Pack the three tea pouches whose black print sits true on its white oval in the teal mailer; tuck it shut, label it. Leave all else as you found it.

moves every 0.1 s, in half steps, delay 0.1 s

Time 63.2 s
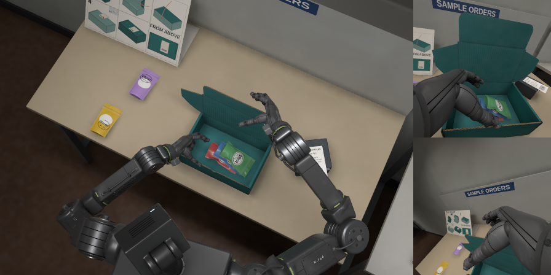C570 R525866398420551531538504592081t513490603i518589604m503590605r489590602l476588586e590883311 L490938391573566483474503403074t512504604i520418605m505418606r492466555l482467550e392927333

hold
hold
R498492498495498514500 L471490527498504496500
R500486496487498529500 L444482557497508494500
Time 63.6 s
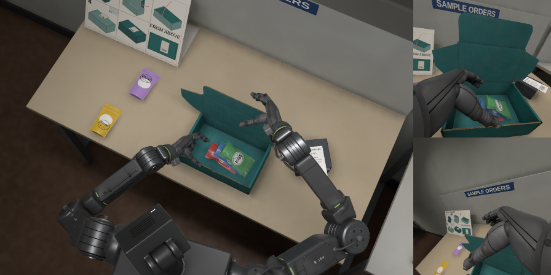C570 R525866398420551531538504592081t513490603i518589604m503590605r489590602l476588586e590883311 L490938391573566483474503403074t512504604i520418605m505418606r492466555l482467550e392927333

R501480494482498540500 L422474581495512491500
R500478496482496544500 L413472590493514489500
R501478494481496546500 L410470594493512489500
R501478494481496546500 L408468594495512487500
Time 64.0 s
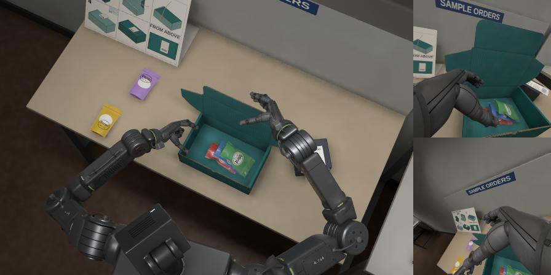C570 R525862398410536525534520592081t513490603i518589604m503590605r489590602l476588586e590884311 L478934403574562475468501405074t512504604i520418605m505418606r492466555l482467550e384918341

R503478492479496546500 L410468594495512487500
R501480492479496546500 L412466594495512487500
R501478492479496546500 L420468597495514487500
R501480494481496546500 L434468600495514487500
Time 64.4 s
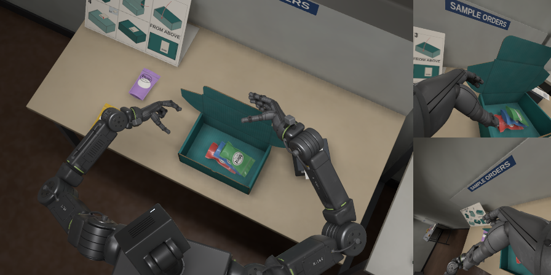C570 R525859397404516521526536590081t513490603i518589604m503590605r489590602l476588586e589887310 L465930417576557469462500407074t512504604i520418605m505418606r492466555l482467550e381911347

R501478494481498546500 L468472605495512489500
R501480494481498546500 L505478609497508492500
R503480492479496546500 L544482607498506496500
R505482492479496546500 L565486597498504498500
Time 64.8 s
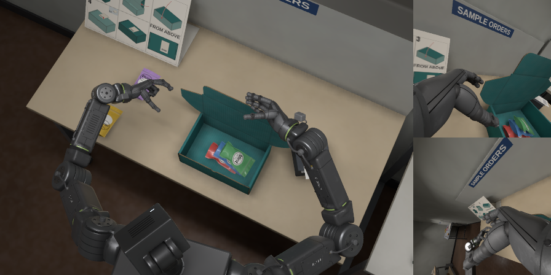C570 R524854396402490519511552585081t513490603i518589604m503590605r489590602l476588586e588890310 L459925437577551462455500410074t512504604i520418605m505418606r492466555l482467550e391908359

R507482495479496546500 L556490566
R507484495481496546500
R507484495481496546500 L515498510
R507486495479496546500
